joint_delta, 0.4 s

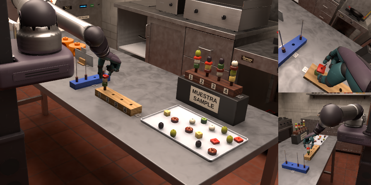R joints -79 89 -65 137 149 76 -81, 388 136 108, -4 20 -98, 97 22 0, 21, tips 15 22 125, 16 72 126, 7 43 74, -10 41 65, -22 40 58. Torso joints 853. Base. Camera -319 -1090 657, 54 74 -41, 82 -57 5

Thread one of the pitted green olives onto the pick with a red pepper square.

R653534449502454638424490t501508498i501492498m500500498r500499499l501500499 T501 B500500500
